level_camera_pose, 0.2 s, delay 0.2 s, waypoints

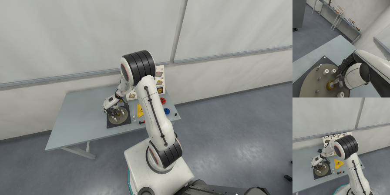R -297 760 449, -7 100 -2, -95 -7 -30, 3, tips 21 55 177, 34 79 178, 9 80 177, -14 60 79, -31 59 72. Camera 804, 0 77 64, 100 0 0
R426690362493600498405493470003t500500500i500500500m500500500r500500500l500500500

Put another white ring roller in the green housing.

R426690362493600497405492470009t500497500i500503500m500504500l501500500
